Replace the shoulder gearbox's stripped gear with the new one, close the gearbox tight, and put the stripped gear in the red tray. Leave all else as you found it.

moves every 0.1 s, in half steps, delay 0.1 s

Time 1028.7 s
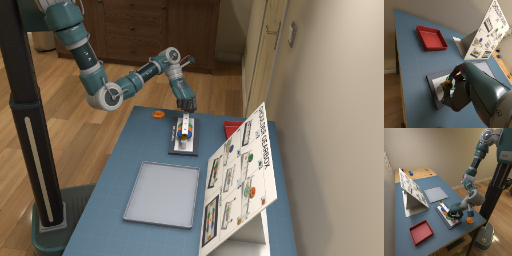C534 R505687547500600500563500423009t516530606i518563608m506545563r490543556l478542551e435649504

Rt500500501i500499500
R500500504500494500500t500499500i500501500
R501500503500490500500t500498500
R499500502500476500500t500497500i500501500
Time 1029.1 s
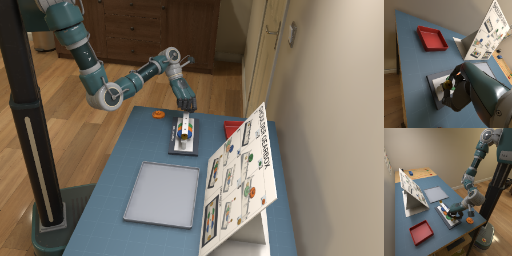C534 R505687548500600500566500424011t515529607i518565608m506545563r490543556l478542551e435649503

R499500502500462500500t500497500i500502500
R497500501500440500500t501495500i499505499m500499504r500498504l500498503
R498498499500420500500t501497499m500499506r500499504
R498498499500402500500t501499500m500500507r500498507l501498506e511466387
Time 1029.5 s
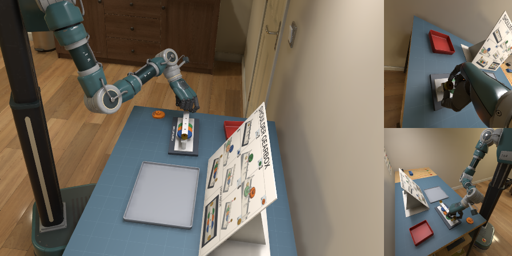C534 R505687548500600500586500448017t516524607i517569608m506544565r490542558l478541552e434648491

R500500500500392500500m500500506l501500504
R501498503500388500500m500500505r500500503l501500502
R501498503502388501500i500499500r500500502l500500502e539424397
R500498504502386501500m500500502r500500502
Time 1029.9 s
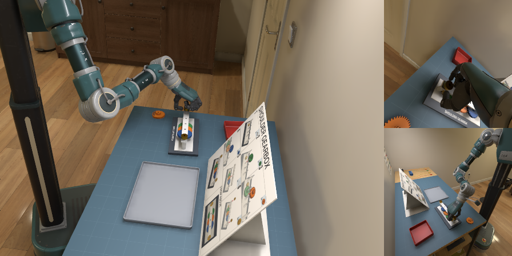C534 R506687548499600499599501510018t516524607i517570607m506544572r490541563l479540557e437640474

R499498502502388501500l500500502
R499498502503398499500r500500501
R501496503503410499500e562426476
R501498503502416501500l500499501
